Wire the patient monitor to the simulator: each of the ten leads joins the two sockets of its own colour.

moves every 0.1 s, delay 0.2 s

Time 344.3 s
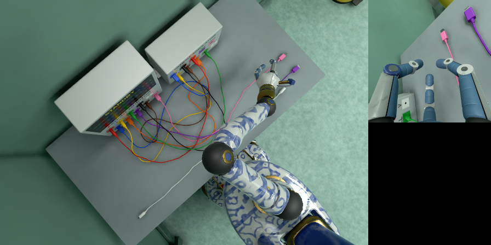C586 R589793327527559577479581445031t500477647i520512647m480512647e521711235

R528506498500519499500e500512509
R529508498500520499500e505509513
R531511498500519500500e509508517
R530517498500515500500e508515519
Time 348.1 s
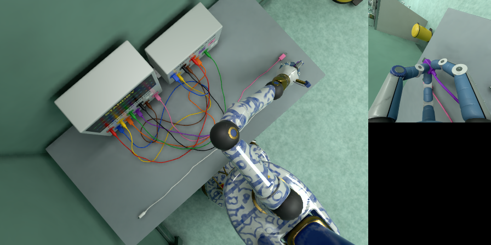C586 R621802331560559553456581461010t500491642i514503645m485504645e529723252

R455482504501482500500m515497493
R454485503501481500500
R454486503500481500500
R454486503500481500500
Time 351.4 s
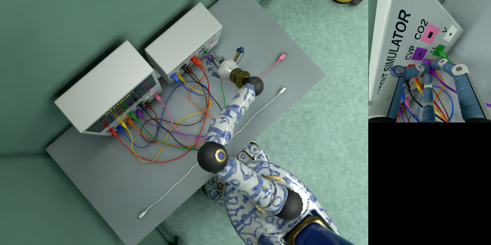C586 R526788335447560560538580454009t500492642i514503645m486504645e518718236

R496500504i478495488
R496499504
R497500504
R497500504m522494488
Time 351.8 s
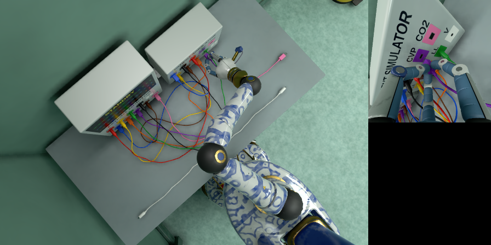C586 R525788337448560561537580452008t500492642i514503645m486504645e517718235

R496500504i478496488
R496499504
R497500504
R497500504m522495488
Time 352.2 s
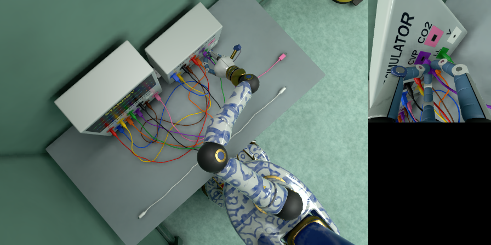C586 R523788338448560561537580452008t500492642i514503645m486504645e518718236

R497500504
R496500504e498505500
R496500504t500503499m521494488
R495501504t500502499i479496488
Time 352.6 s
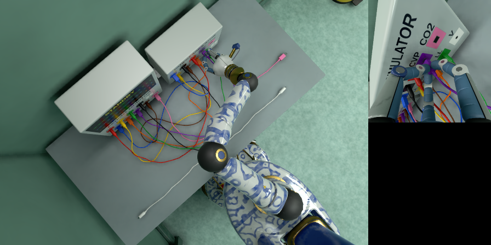C586 R522788340448560561537580452008t500493642i514504645m486505645e518718236

R496500504
hold
hold
R497500504499500502500i478495488
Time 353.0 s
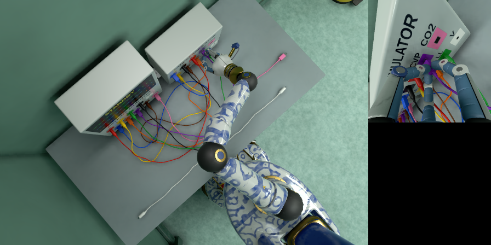C586 R522788340448561561537580452008t500494642i514504644m486505644e517719236

R497501504497500505500
R497501504499499502500
R496501504505497495500t500501500
R494501503506500493500
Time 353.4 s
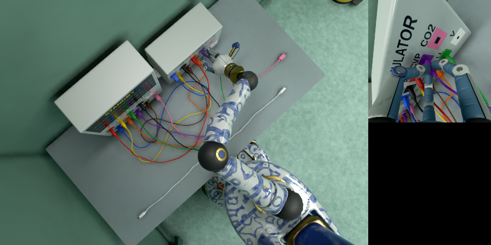C586 R522788340447560559535580450008t500494641i514504644m486505644e518719237

R493501502501507499500
R495500503497505503500
R499499504495495503500
R500500505498492501500m522494488
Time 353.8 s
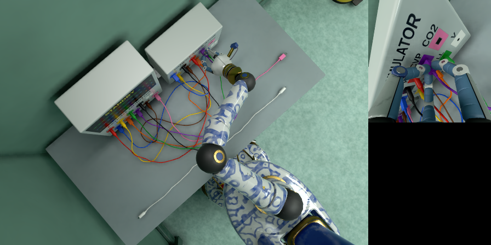C586 R521788341451560563538580453008t500493642i514504644m486505644e516719235

R497502504505498500500i478496488
R495501502507503500500i477495487
R496501503501502500500i478495488
R497501504497501501500
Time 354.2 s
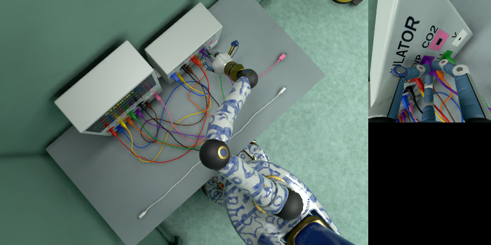C586 R521788341447560560538580453008t500494642i513505644m485506644e519718237

hold
R497500503500500500500
hold
hold
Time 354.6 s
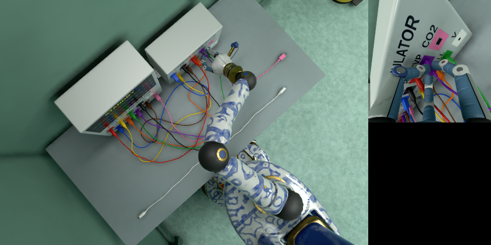C586 R521788341448560561536580452008t500494642i513505644m485506644e518718237

R496501504t501500500
R495501505i484494491m517494491
R496500504i494499498m506498498
R497500503t500499500i501500500m499500500
R498499502t500498500i501500500m499500500
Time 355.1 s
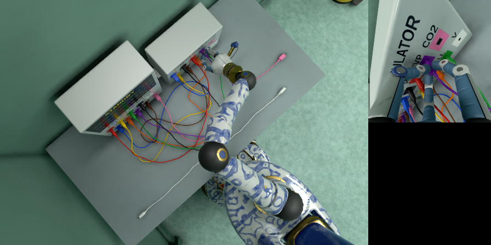C586 R521788341448560561537580452008t500494642i513505644m485506644e518718237

R500498500t500497501i501501500m499501500
Rt500497501i501501500m499501500
R502498497t500496501i502502500m497502500
R505497495t500497500
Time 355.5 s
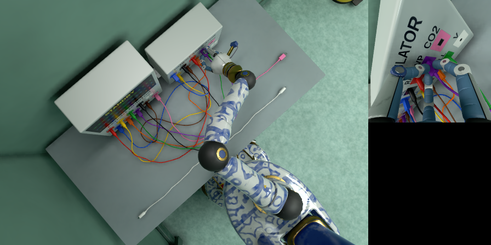C586 R520787342448560561537580453013t500492642i516506645m483507645e518717237

R508496491m499501500
R515496485t500495501i501501500e499495495
R521495479500502500500t500492503i501502501m500501501e498492491
R529495476500508500500t500492503i501503501m500502501e497489486
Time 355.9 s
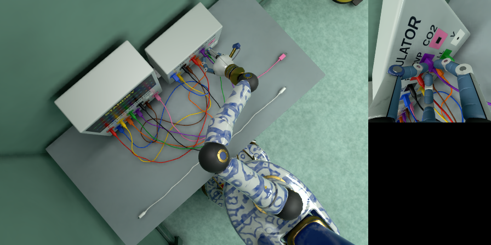C586 R523786339448560561537580453019t500488642i518508645m481508645e519716236

R534496475500513500500t500495503i500502501e495489482
R535501478500517500500t500499501i498500500m502500500e494493481
R533504483500519500500t500506498i491495496m509496496e493497482
R532507485500520500500t500501500i499500500m501500500e493500484
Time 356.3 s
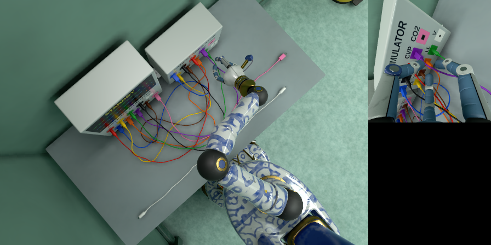C586 R536784329457560568530580449026t500480646i518510646m481510646e517712230

R532507486500519500500t500498501i502502501m499501501e491502485
R532508487500519499500e491504486
R531508488500519499500e492505487
R530508490500520500500e493505489
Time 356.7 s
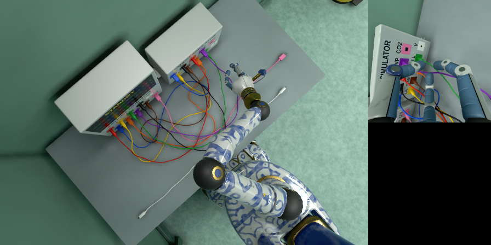C586 R550787322477559577515580443022t500481646i516509646m483509646e514711223

R530507491500520500500e494506491
R529507493500519499500e495506493
R528508493500519499500e495507494
R526508493500520500500e493511493
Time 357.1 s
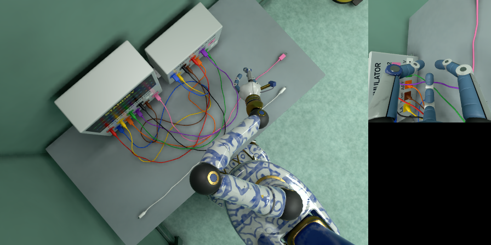C586 R564790318499559581499581441025t500480646i518510646m483510646e512714219

R526507492500520500500e491515493
R526506491499519499500e491518494
R526506489499519499500e492517494
R527506485500519499500e494513494
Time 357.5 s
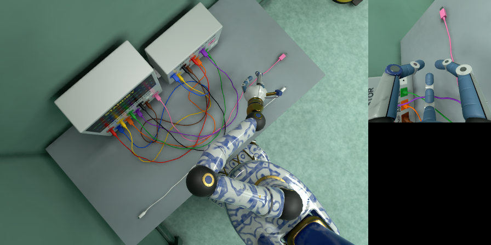C586 R576793315522559578482581444025t500480646i518511646m483510646e509718217

R529507482500520500500e496510497
R531509481500520500500e498508502
R532512481499519499500e500508507
R530517483499515499500
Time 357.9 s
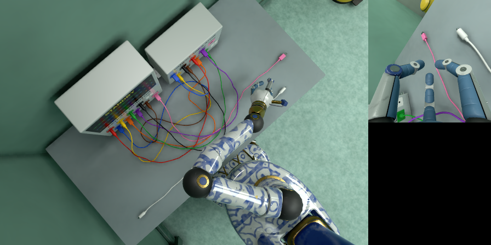C586 R588796308543559569468581451025t500480646i518511646m483510646e506724215

R526521485500510500500e497526511
R520519488500506500500e496531507
R513515490499503500500e497523504
R507508494e499512502
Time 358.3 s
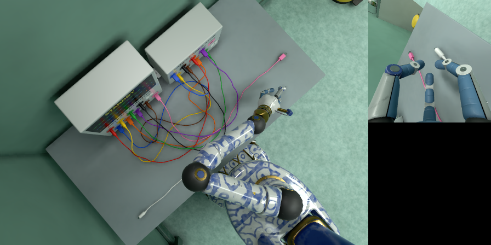C586 R600803301555558560460581458025t500480646i518511646m483510646e505732219

R503502498500501500500
hold
hold
R503502504
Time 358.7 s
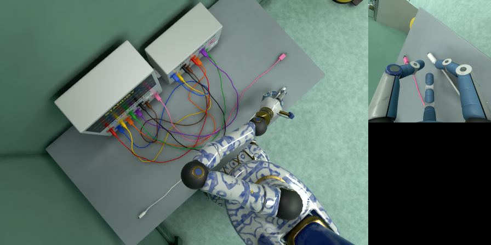C586 R603806299557558558459581458025t500480646i518511646m483510646e505739220

R507504507500501500500
R511506510499502500500
R512508510499502501500
R510509508
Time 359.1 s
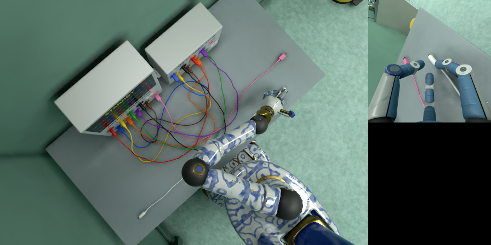C586 R604806300557558558459581459025t500480646i518511646m483510646e505740222

R506510506
R503509503
R502507502t500502500i499499500m501499500
R501506501t500505500i494496500m506497500
